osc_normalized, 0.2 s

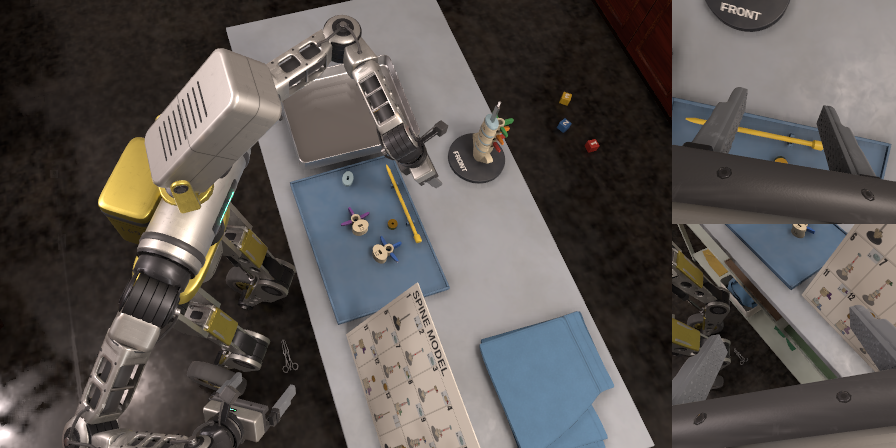R 283 -286 262, 18 78 -60, 95 3 32, 110. L 483 328 193, 39 30 -87, 60 -80 0, 63. Base. Camera 472 -455 1477, -12 41 -91, 95 30 1

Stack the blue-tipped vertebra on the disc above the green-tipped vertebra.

[0.000, 0.000, 0.000, 0.000, 0.000, 0.000, -1.00, -0.109, -0.261, -0.073, 0.006, -0.007, 0.059, -0.15, 0.000, 0.000, 0.000]
